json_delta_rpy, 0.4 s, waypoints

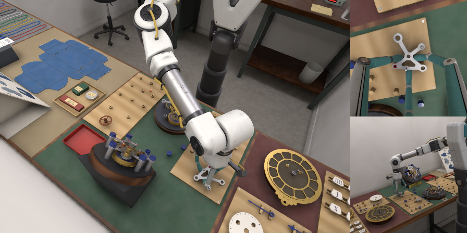R 527 190 889, 0 0 -100, 68 -73 0, 32, tips 0 -22 199, 18 10 199, -20 12 199. Camera 827 175 1547, -56 -25 -79, -50 86 8

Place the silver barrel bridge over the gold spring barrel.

{"arm": {"position": {"x": -77.1, "y": -113.3, "z": 63.4}, "rotation": {"roll": 0.0, "pitch": -0.1, "yaw": -0.1}, "grip": 0.09, "thumb": {"thumb_x": 0.0, "thumb_y": 10.1, "thumb_z": -3.0}, "index": {"index_x": -12.8, "index_y": -6.8, "index_z": -3.9}, "middle": {"middle_x": 14.4, "middle_y": -9.2, "middle_z": -5.1}}}
